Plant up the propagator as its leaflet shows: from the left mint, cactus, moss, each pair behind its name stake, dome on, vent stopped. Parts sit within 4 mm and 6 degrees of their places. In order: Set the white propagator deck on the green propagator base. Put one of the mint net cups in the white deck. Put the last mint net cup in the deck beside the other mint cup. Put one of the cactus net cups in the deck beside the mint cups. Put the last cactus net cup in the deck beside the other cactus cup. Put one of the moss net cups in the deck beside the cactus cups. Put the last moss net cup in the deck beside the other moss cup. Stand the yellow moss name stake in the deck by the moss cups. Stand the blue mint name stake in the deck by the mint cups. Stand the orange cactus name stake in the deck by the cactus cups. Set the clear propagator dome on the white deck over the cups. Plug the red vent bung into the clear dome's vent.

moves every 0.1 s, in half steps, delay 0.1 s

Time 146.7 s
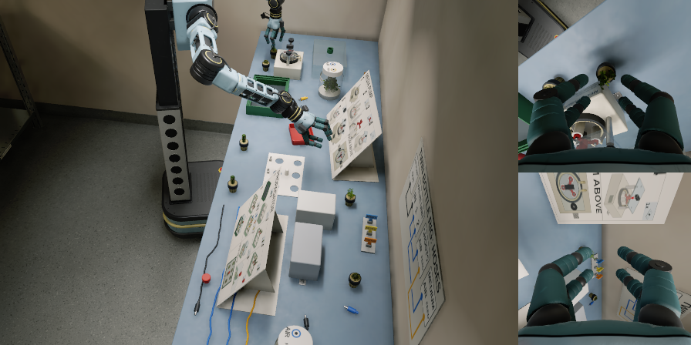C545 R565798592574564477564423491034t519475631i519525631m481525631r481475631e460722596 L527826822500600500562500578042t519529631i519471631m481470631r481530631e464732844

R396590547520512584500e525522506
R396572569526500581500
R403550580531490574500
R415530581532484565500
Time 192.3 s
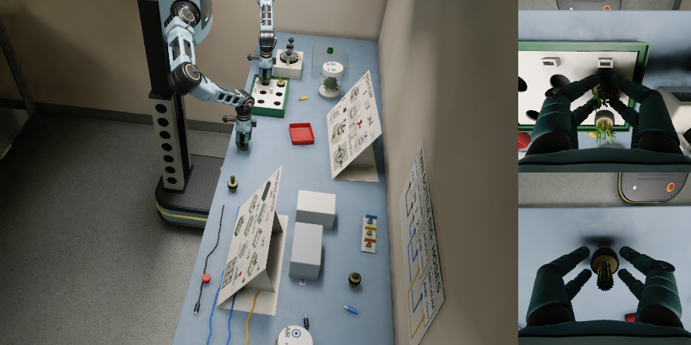C545 R491842639500600501515499599037t519474631i519527631m481527631r481473631e439740607 L515835747501600500515500599011t519514630i519486630m481487630r481514629e506747815

Rt500505500i500495500m500496500r500505500 Lt499512502i500487502m500487502r500512502
Rt500505500i500495500m500496500r500505500 L498496501i500489501m500490501r500511501
Rt500505500i500495500m500496500r500505500 L498478501t500503501i500495501r500505501
Rt500505500i500495500m500496500r500505500 L498454501m500498500
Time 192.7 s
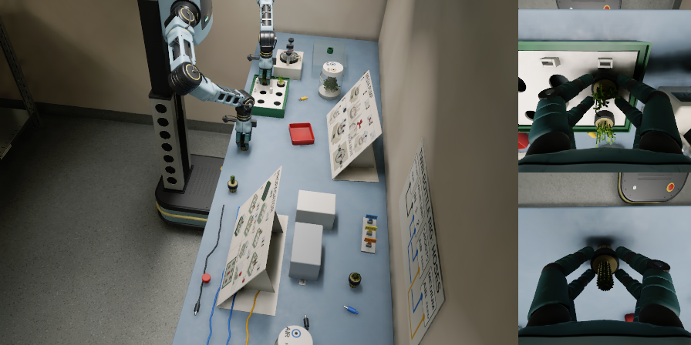C545 R491842639500600501515499599026t519479631i519522631m481523631r481479631e439740607 L515836747501600500515500599033t518525631i519476631m481476631r481524631e506747815

Rt499500500i500498500m500496500r500502500 L498428501
Rt500503499i500495498m500495499r500505498 L498414506r500499500
Rt500507497i500488496m500489496r500512496 L498420520
Rt500511496i500484494m500484494r500517494 L498438541
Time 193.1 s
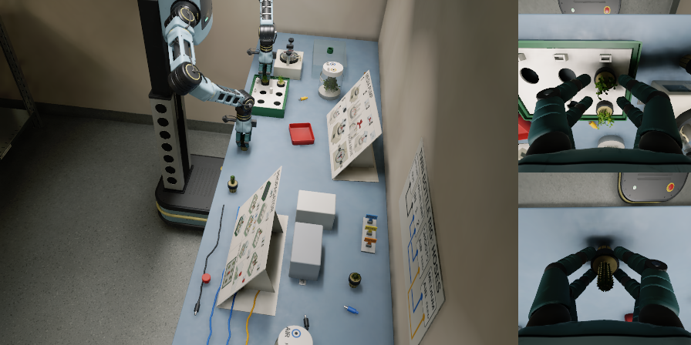C545 R491842639500600501515499599022t519481631i519520631m481521631r481481631e439740607 L515826747501600499515500599036t518526631i519474631m481474631r481526631e506743818

L499466573
R499494504r500515494 L501486601
R497478503 L500500621
R497454503 L501506634e426470592
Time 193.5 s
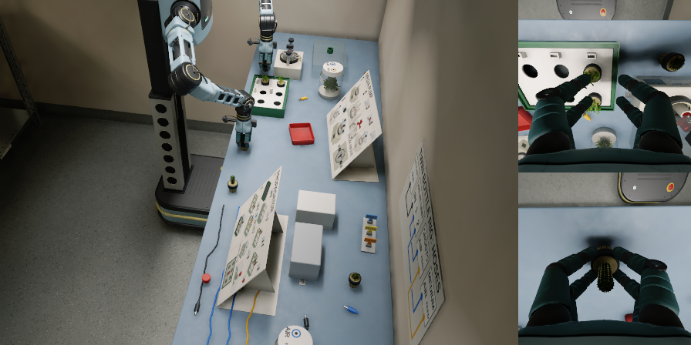C545 R491842639500600501515499599018t519484630i519518631m481519630r481483631e439740607 L515819756501600499515501599036t518526631i519474631m481474631r481526631e502738828

R498422501i500485494 L500508638
R499394502 L500508636
R500378506 L499512625502498501500
R505374516 L499516606
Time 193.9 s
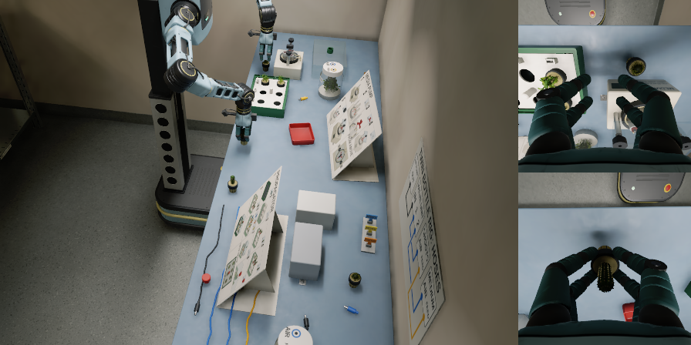C545 R491831639501600501515499599018t519484630i519518630m481519630r481483631e435735605 L516820778501600499515501599035t518526631i519474631m481474631r481526631e489733843

R515396540 L498526575
R528424567 L499534546
R544456595e578526513 L499528523
R554478617e608538525
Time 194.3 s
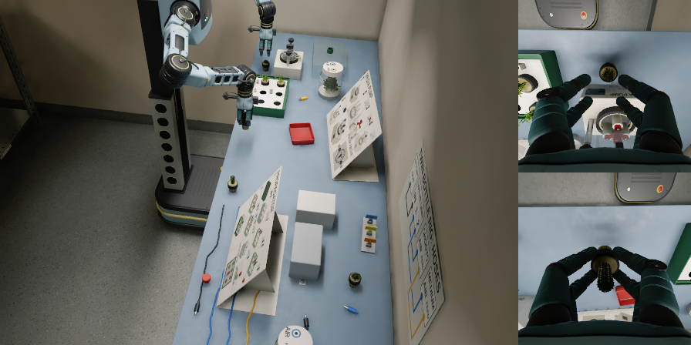C545 R493814645501600500515499599018t519484630i519518630m481519630r481483631e433731605 L515824792501600499515500599035t518526631i519474631m481474631r481526631e480732849

R559490629
R559496635
R558498637
R558498637
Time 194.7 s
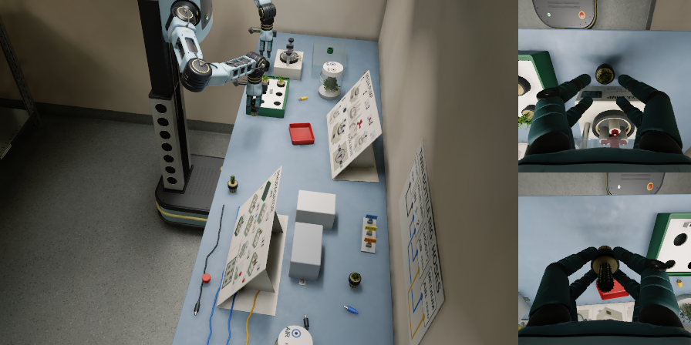C545 R502812664500600500515500599018t519484630i519518630m481519630r481483631e451738609 L516826793500600500515500599035t518526631i519474631m481474631r481526631e480732849

R558498637
R558498637
R558498637
R558498637501500498500e595518615
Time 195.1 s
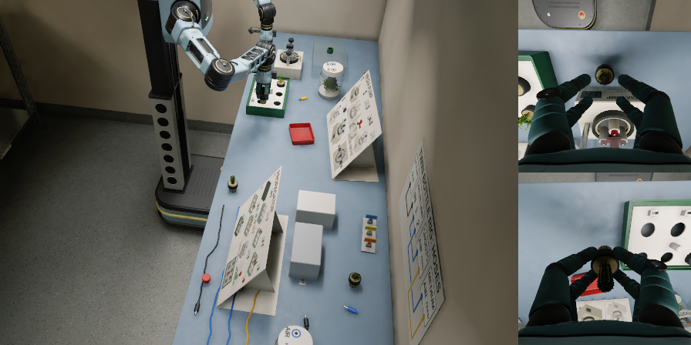C545 R512812686500600500515500599018t519484630i519518630m481519630r481483631e470745623 L516826793501600500515500599035t518526631i519474631m481474631r481526631e480732849

R559498635
R560500633
R557508628501500498500
R552524618
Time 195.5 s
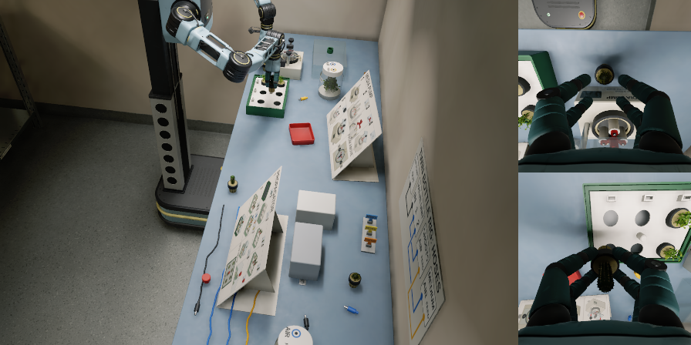C545 R522812708499600499515501599018t519484630i519518630m481519630r481483631e485748642 L516826793501600500515500599035t518526631i519474631m481474631r481526631e480732849

R539546591
R527566563
R515572534
R507568512
